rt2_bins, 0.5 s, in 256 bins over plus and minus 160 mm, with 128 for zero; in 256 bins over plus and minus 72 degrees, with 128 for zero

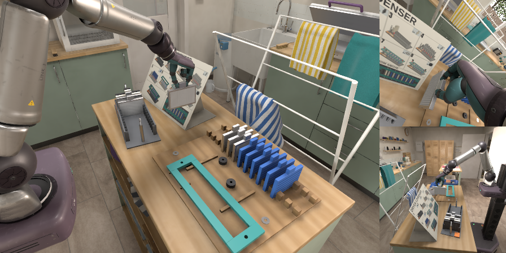R 595 276 240, 0 0 -100, 100 3 0, 15, tips 15 25 124, 15 64 126, 6 45 62, -10 43 56, -22 42 51. Base. Camera 257 -480 639, 35 72 -59, 90 -44 0

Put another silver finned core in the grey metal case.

0 66 197 129 128 128 123 254 128 128 128 128 128 128 128 128 128 128 128 128 128 128 128 128 128 128
